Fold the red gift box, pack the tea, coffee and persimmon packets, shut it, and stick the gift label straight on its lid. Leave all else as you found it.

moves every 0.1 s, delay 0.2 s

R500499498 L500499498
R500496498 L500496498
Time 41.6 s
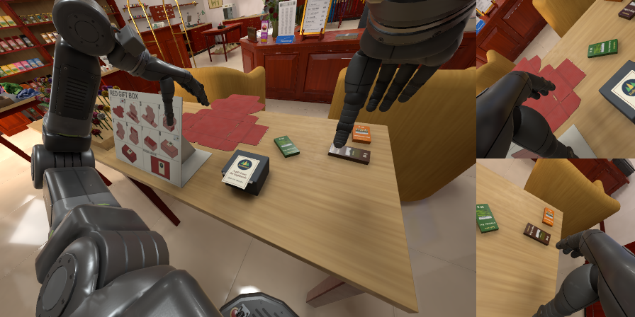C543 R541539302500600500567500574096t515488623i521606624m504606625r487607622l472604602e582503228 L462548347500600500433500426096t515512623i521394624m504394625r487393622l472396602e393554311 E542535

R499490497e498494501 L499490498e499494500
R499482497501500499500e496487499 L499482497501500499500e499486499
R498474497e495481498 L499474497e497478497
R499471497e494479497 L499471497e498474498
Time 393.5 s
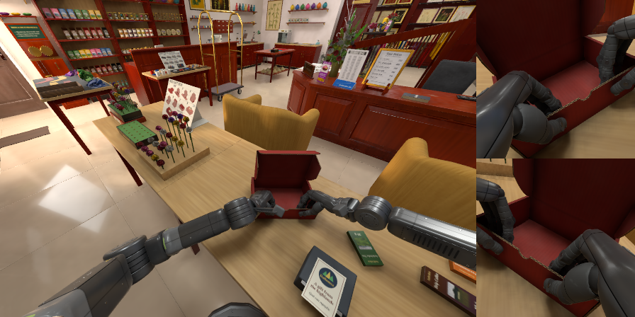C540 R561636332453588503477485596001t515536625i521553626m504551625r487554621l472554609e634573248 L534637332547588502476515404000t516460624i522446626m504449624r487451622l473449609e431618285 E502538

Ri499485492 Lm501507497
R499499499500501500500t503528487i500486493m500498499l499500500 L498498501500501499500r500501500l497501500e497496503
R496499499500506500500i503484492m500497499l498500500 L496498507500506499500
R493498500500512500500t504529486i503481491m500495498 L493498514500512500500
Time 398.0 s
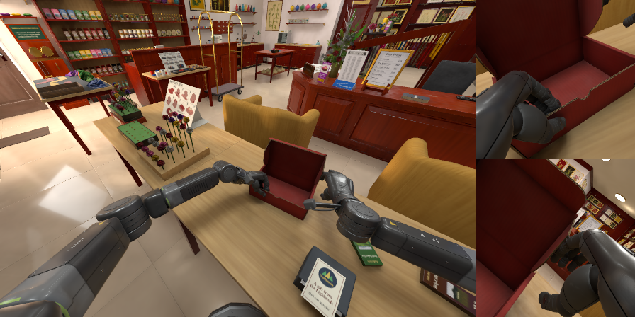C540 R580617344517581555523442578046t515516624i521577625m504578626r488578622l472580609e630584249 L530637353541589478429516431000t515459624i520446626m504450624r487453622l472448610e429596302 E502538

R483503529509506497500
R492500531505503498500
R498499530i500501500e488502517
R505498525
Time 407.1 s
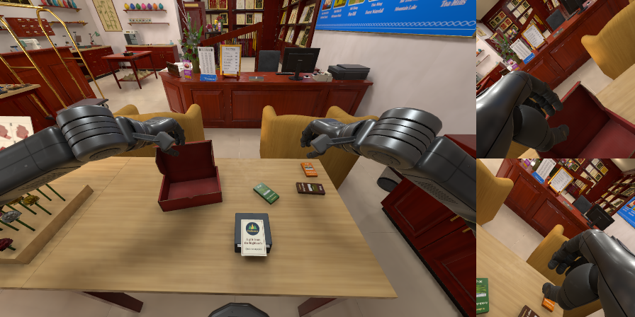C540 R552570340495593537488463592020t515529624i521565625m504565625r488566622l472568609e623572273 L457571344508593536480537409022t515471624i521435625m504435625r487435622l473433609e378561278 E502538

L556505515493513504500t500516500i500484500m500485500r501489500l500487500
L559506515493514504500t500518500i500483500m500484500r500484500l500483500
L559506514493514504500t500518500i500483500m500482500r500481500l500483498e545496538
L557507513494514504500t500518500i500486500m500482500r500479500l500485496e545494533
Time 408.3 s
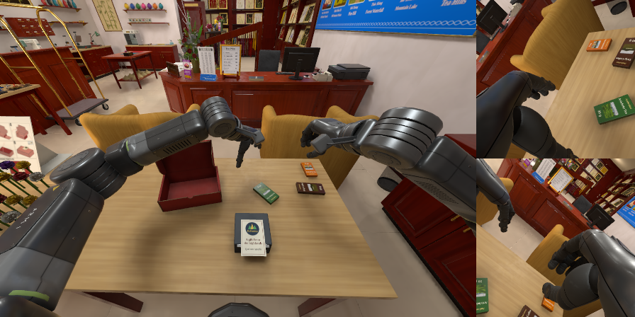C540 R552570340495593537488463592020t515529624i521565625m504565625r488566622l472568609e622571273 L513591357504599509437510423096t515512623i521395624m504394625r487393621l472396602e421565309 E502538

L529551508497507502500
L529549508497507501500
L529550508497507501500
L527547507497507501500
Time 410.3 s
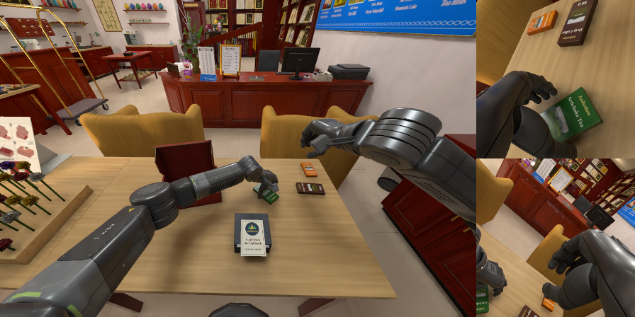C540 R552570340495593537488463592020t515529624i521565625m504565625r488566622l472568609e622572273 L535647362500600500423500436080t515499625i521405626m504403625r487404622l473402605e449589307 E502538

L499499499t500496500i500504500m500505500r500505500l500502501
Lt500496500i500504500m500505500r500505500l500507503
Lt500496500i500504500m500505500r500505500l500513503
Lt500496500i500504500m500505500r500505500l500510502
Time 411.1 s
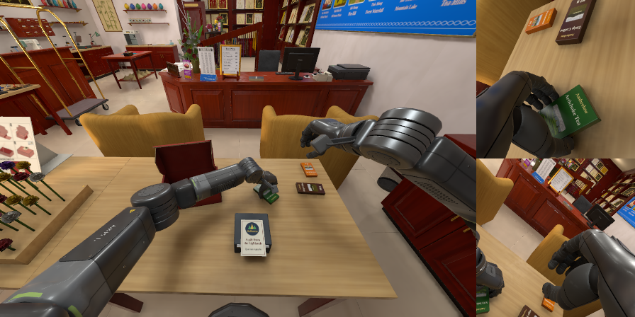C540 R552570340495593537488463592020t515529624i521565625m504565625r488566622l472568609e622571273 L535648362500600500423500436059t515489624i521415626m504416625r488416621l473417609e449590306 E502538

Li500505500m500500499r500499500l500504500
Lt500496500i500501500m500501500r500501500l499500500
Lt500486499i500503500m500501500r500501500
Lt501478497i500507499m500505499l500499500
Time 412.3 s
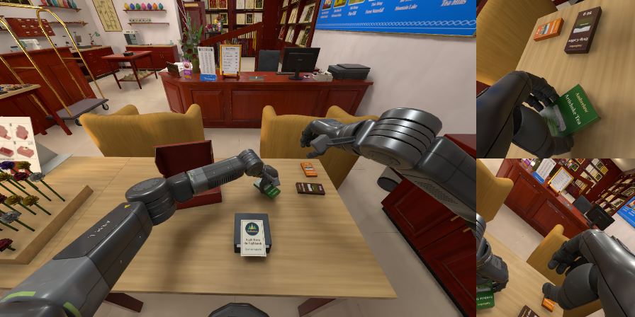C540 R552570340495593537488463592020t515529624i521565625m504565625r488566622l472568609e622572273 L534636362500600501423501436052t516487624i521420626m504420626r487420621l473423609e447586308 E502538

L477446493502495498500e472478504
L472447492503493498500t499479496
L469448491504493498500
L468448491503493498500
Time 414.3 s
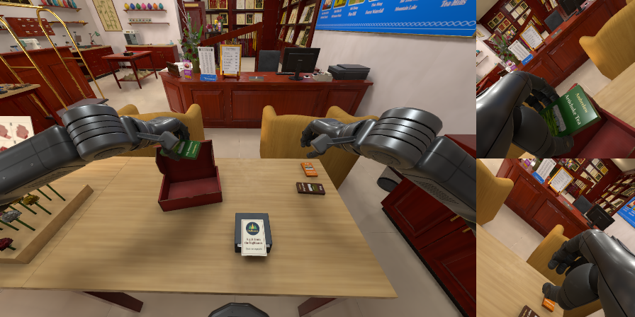C540 R552570340495593537488463592020t515529624i521565625m504565625r488566622l472568609e623572273 L459570344508593537480538409052t516487624i521420626m504420626r487420621l473423609e380561280 E502538

hold
hold
Lt501479497r500503500
R508501506497502500500t500494500i500505500m500505500r500505500l501505500
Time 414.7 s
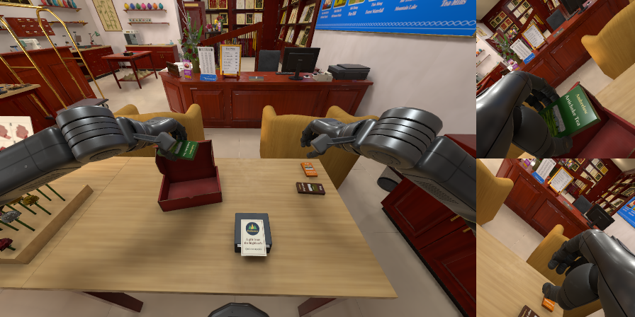C540 R552570340495593537488463592020t515529624i521565625m504565625r488566622l472568609e623571273 L458570343508593536480537409052t514487624i521420626m504420626r488419622l473423609e378561279 E502538

R523505521492505500500t500489500i500511500m500511500r500510500l501511500
R536511532489507500500t500484500i500516500m500514500r500511500l500515500
R540517536488507500500t500483500i500517500m500516500r500513500l500517500
R538524534488507500500t500482500i500518500m500517500r500515501l500515498
R534531530489507500500t500482500i500517500m500518500r500518501l500513496
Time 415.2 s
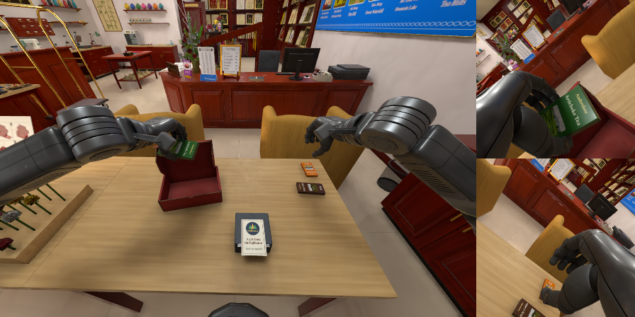C540 R560572347497596529493471595040t515519624i521575625m504575625r487574622l473578609e623571273 L458570343508593536480537409052t514487624i521420626m504420626r488419622l473423609e379561279 E502538

R529539526491506499500t500483500i500516500m500518500r500521499l500510496
R524545521493505499500t500485498i500511499m500515499r500514499l499513494
R519549517494504500500i500507498r500510499
R516550514495503500500i500503499m500504500r500506500e498513497
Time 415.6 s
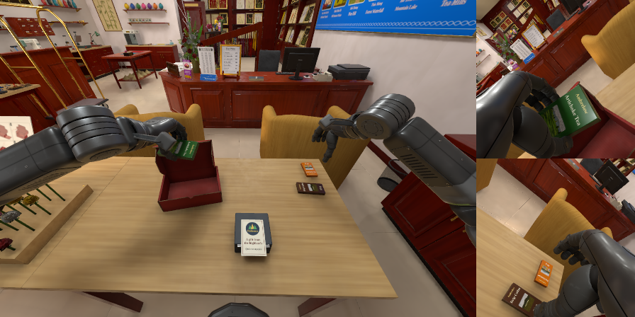C540 R574584358499599514501486599086t515496625i521598626m504597626r487596623l473594607e622573274 L458570343508593536480537409052t514487624i521420626m504420626r488419622l473423609e378561279 E502538

R514551512496503500500l500502499
R513551512497503499500
R513553512496503499500 Lt502479497m501508498
R513552512496503500500
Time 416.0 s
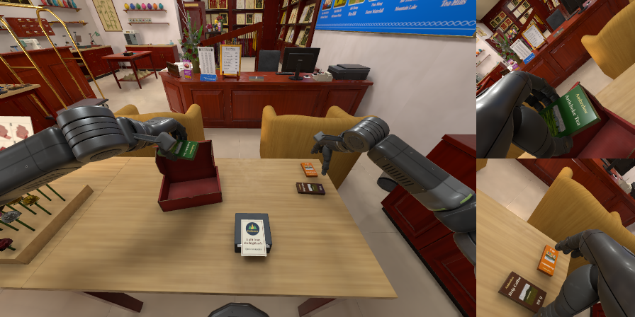C540 R581605365499600506506494600096t515488623i521604625m504606625r487607622l472604602e621579273 L458570343508593536480537409052t514487624i521420626m504420626r488419622l473423609e378561279 E502538

R511541509497502500500
R506522504
hold
hold
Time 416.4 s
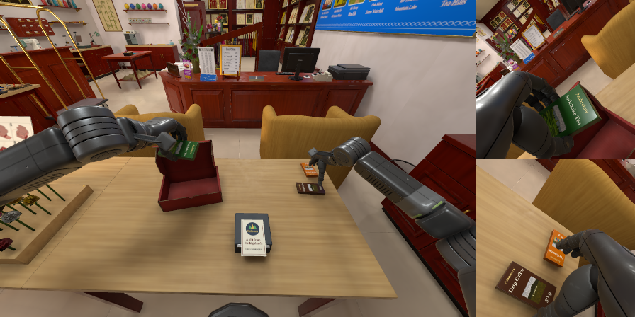C540 R586625369500600500509500600096t515488623i521605624m504606626r487607622l472604602e618586274 L458571343508593536480537409052t516487624i521420626m505420625r488420622l473423609e378561279 E502538

R499497499
hold
hold
hold
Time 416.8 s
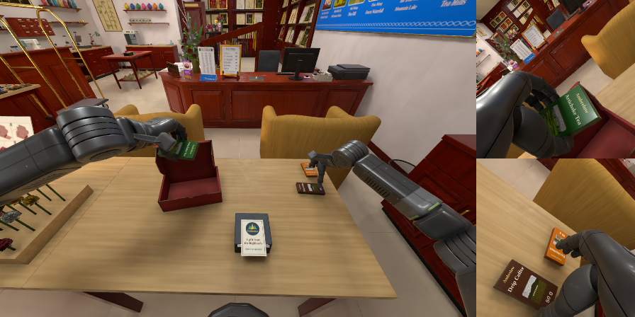C540 R586626369500600500510500600096t515488623i521605624m504606626r487607622l472604602e618586274 L458570343508593536480537409052t516487624i521420626m505420625r488420622l473423609e378561279 E502538

R499498500
hold
hold
hold
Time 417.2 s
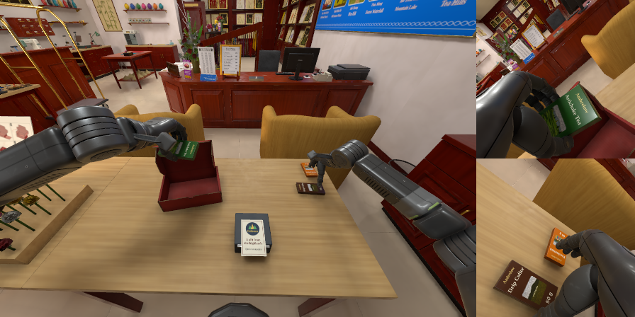C540 R586626370500600500510500600096t515488623i521605624m504606626r487607622l472604602e617586274 L458571343508593536480537409052t516487624i521420626m505420625r488420622l473423609e378561279 E502538

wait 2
R500517499t500509502i500497501m500497500r500496500l500498501
R500534499t500511502i500495501m500495500r500495500l500497502
R500543498
R501535499t500505500i500495500m500496500r500496500e497510497
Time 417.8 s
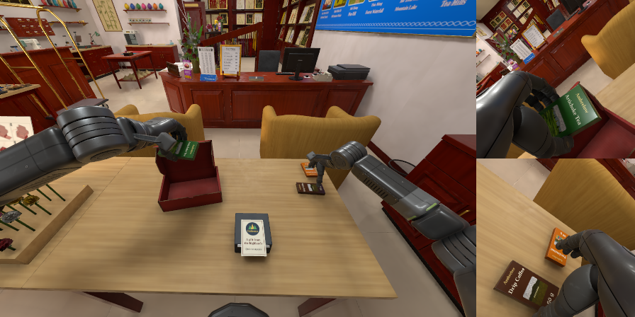C540 R586630370500600500509500600096t515492624i521604625m504605626r487605622l472603603e617587274 L458571343508593536480537409052t516487624i521420626m505420625r488420622l473423609e378561279 E502538

R501531498t500504500i500495500m500496500r500496500l500497502
R500525498t500503500m500495500r500496500l500497502
R499516498t500504500i500496500m500495500r500496500l500497502
Rt500504500i500496500m500495500r500496500l500497502
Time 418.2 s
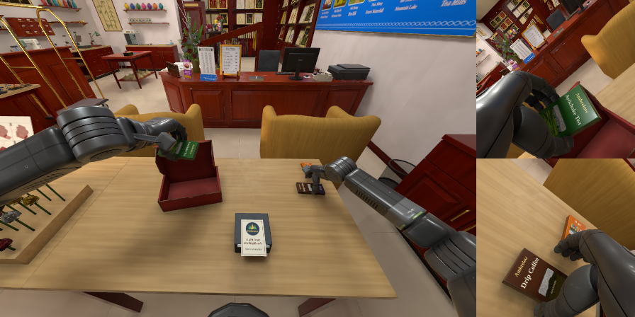C540 R586645369500600500510500600082t515500625i521596626m504599625r487599622l472600605e615592272 L458570343508593536480537409052t516487624i521420626m505420625r488420622l473423609e378561279 E502538

Rt500504500i500496500m500495500r500496500l500496502
Rt500504500i500496500m500495500r500496500
Rt500504500i500496500m500495500r500496500l500495502
Rt500504500i500496500m500495500r500496500
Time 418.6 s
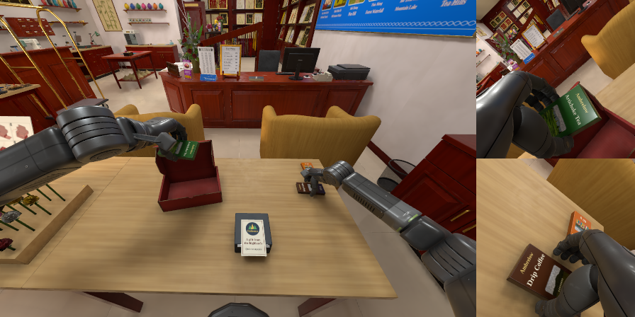C540 R586647369500600500509500600072t515505625i521591626m504593625r488595622l472595607e615593272 L458570343508593536480537409052t516487624i521420626m505420625r488420622l473423609e378561279 E502538

Rt500503500i500496500m500495500r500496500l500495501
Rt500503500i500496500m500495500r500496500l500495501
Rt500503500i500496500m500495500r500495500l500495500
Rt500504500i500495500m500495500r500495500l500495500
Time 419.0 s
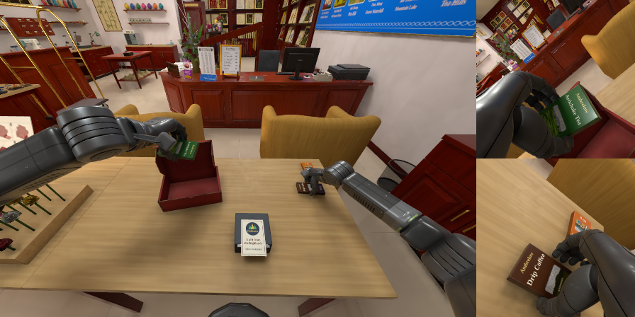C540 R586647369500600500510500600063t515508625i521586626m504586625r488590622l472589609e615593272 L458570343508593536480537409052t516487624i521420626m505420625r488420622l473423609e378561279 E502538

Ri500495500m500495500r500495500l500495500
Rt500504500i500495500m500495500r500495500l500495500
Rt500502500i500499500m500499500r500494500l500496500
Rt500511499i500496499m500498499r500494500 Lt499479497m500507498r500503500
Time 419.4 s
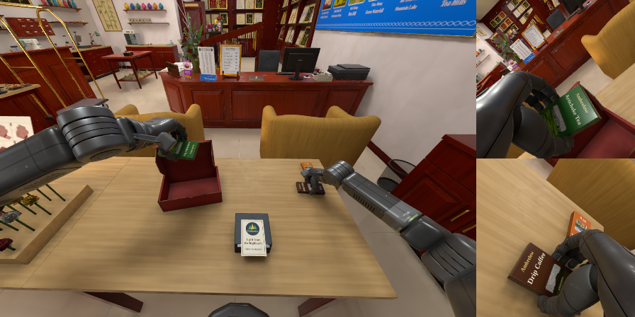C540 R586647369500600500510500600056t515511625i521581626m504581626r488584622l472582609e615593272 L458570343508593536480537409052t516487624i521420626m505420625r488420622l473423609e378561279 E502538

Rt501519498i500492499m500496499
Rt501521497i500491499m500495499r500497499
Rt500522497i500489499m500493499l500498500
Ri500488499l500497500
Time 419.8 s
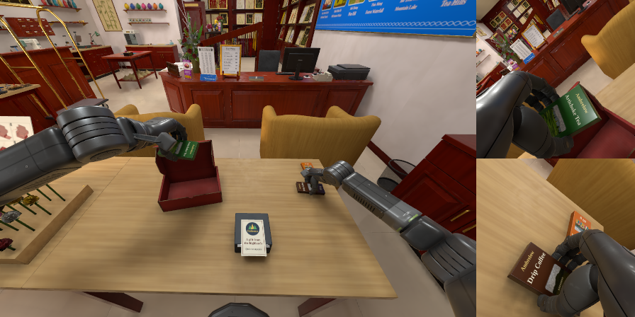C540 R586647369500600500510500600053t516512625i521581625m504581625r487580622l472579609e615593272 L458570343508593536480537409052t515487624i521420626m505420625r488420622l473423609e378561279 E502538

hold
R501499499
hold
hold
hold
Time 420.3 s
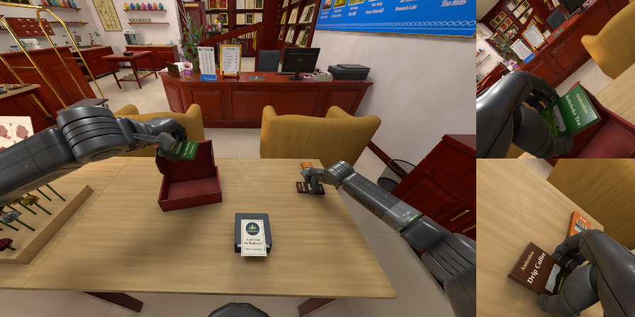C540 R586647369500600500510500600052t516513625i521580625m504580625r487580621l472576609e615593272 L458570343508593536480537409052t515487624i521420626m504420625r488420622l473423609e378561279 E502538

R500481499
R500463499
R499449499
R497449497
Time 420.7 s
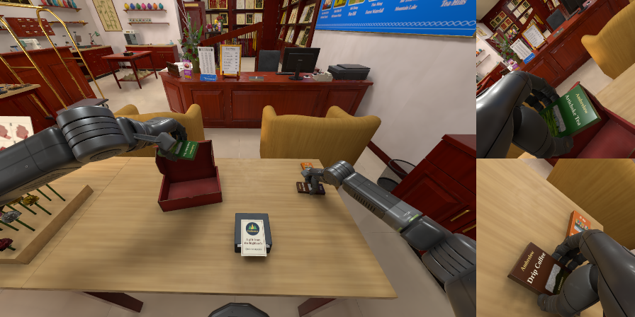C540 R586646369500600500510500600052t516513625i521580625m504580625r487580621l472576609e615593272 L458570343508593536480537409052t515487624i521420626m504420625r488420622l473423609e378561279 E502538

R495446495501499500500
R492446492502499500500 Lt501478497i499510498
R489444488504498500500e509480499
R487444486504497500500
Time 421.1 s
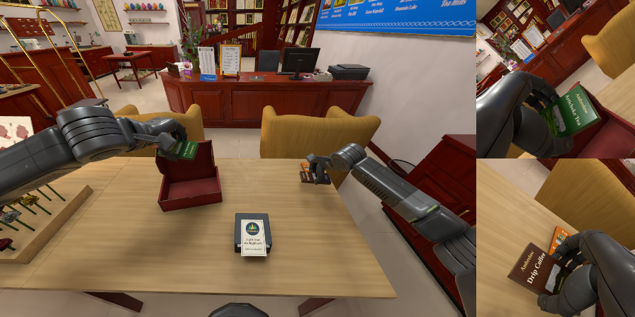C540 R585626369500600501509499600052t516513625i521580625m504580625r487580621l472576609e618586273 L458570343508593536480537409052t515487624i521420626m504420625r488420622l473423609e378561279 E502538

R486444486504497500500
R485444486505497501500
R484445485505497501500
R482447482506496500500
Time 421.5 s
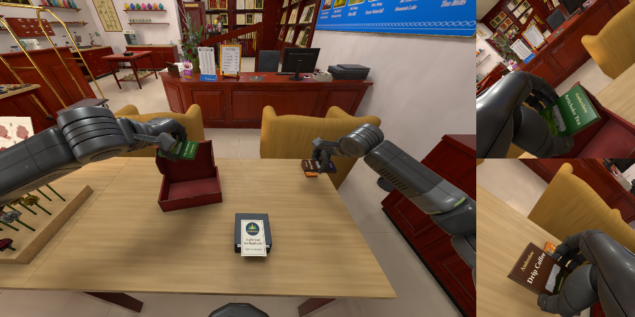C540 R581605364500600506506494600052t516513625i521580625m504580625r487580621l472576609e621579273 L458571343508593536480537409052t515487624i520420625m504420625r487420622l473423609e378561279 E502538

R478451477507495500500
R473456472509494500500t499521497
R467463467510493500500e505490497
R463470464512493500500
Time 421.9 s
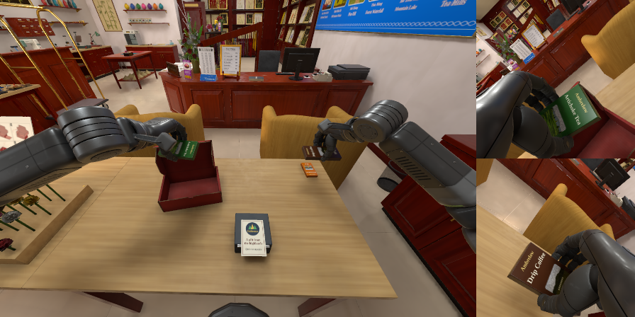C540 R574585358499599515501485599052t516513625i521580625m504580625r487580621l472576609e622574273 L458571343508593536480537409052t516487624i520420625m504420625r487420622l473423609e378561279 E502538

R460478462513492501500
R462485463513492501500
R475493475508494501500
R489497489
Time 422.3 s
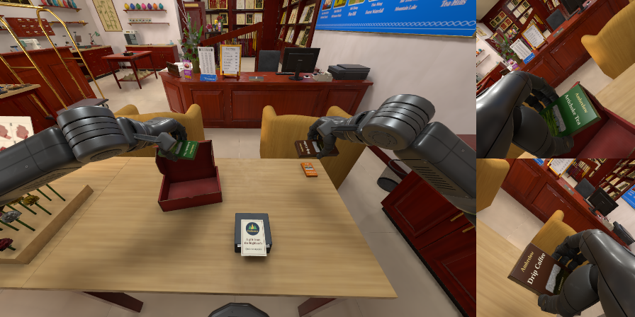C540 R560572346497595531492469595052t515513625i521580625m504580625r487580621l472576609e624571272 L458571343508593536480537409052t516487624i520420625m504420625r487420622l473423609e378561279 E502538

hold
R500499500
hold
B502504504
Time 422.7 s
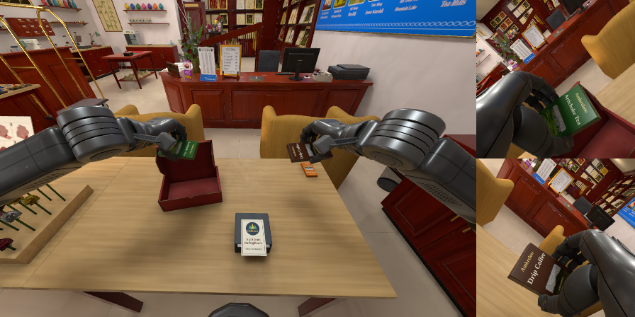C540 R553570340495593537487462592052t515513625i521580625m504580625r487580621l472576609e624572272 L458570343508593536480537409052t516487624i520420625m504420625r487420622l473423609e378561279 E502538

B509514518
B517528536
Lt499479497i500511499r501504499 B523540551
B526546558
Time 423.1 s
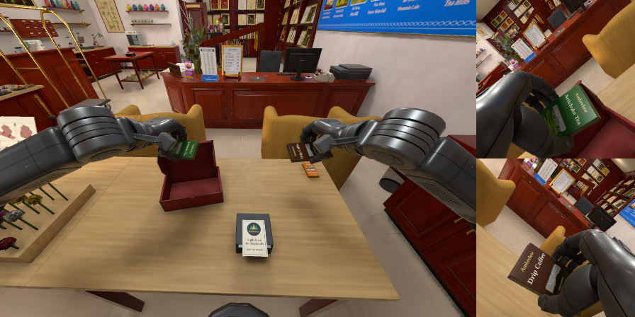C539 R553570340494593537487462592052t515513625i521580625m504580625r487580621l472576609e622572273 L458570344507593537480537409052t516487624i520420625m504420625r487420622l473423609e377561280 E502538

B527546558
B523538548
B514524530
B505510513
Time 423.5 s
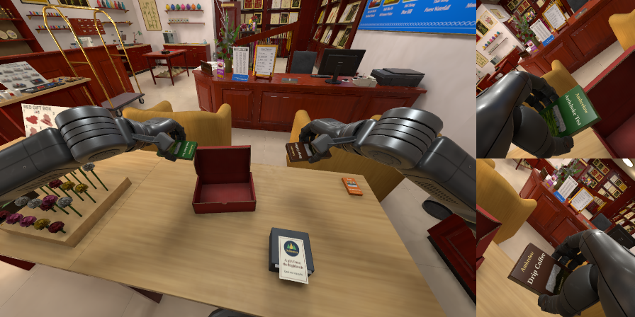C540 R552570340495593537487463592052t515513625i521580625m504580625r487580621l472576609e624572272 L457571343508593536481537409052t515487624i521420625m504420625r488420621l473423609e379561277 E502538

hold
hold
R500500501
hold
